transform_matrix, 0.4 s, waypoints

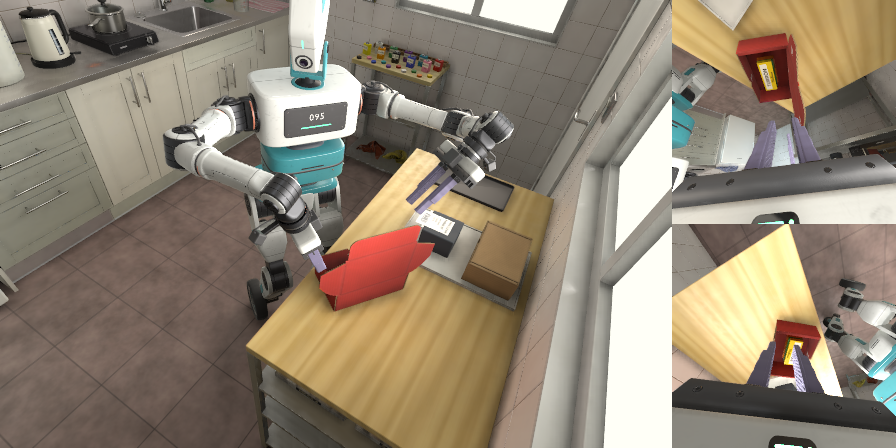R 561 -160 230, -5 35 -94, -100 -4 4, 32. L 543 117 318, 0 -67 -74, 100 0 0, 30. Base. Camera 1111 -421 932, -64 35 -69, 41 91 8
right matrix: 0.022 -0.999 -0.050 0.561 -0.937 -0.038 0.347 -0.160 -0.349 0.039 -0.936 0.230; gripper: 0.032
left matrix: 0.006 1.000 0.000 0.543 0.739 -0.004 -0.674 0.117 -0.674 0.004 -0.739 0.318; gripper: 0.030
base: 0.000 0.000 0.000

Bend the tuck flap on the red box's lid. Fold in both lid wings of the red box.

right matrix: -0.016 -1.000 -0.027 0.585 -0.926 0.005 0.377 -0.155 -0.377 0.031 -0.926 0.224
left matrix: 0.004 1.000 0.002 0.586 0.650 -0.001 -0.760 0.081 -0.760 0.004 -0.650 0.310
